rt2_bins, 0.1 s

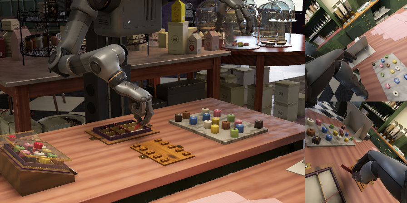R 533 -405 66, 7 5 -100, 92 37 9, 0, tips 16 41 123, 24 53 125, 6 54 124, -13 42 57. L 605 -33 328, 0 0 -100, -100 0 0, 96, tips 17 13 122, 29 -106 123, 6 -107 125, -18 -107 121. Camera 1509 -1359 506, -67 69 -27, 72 70 -1

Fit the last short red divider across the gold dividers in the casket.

0 123 130 128 128 128 142 254 128 128 128 128 128 128 128 128 128 128 128 128 128 128 128 128 128 128 0 128 128 128 128 128 128 128 128 128 128 128 128
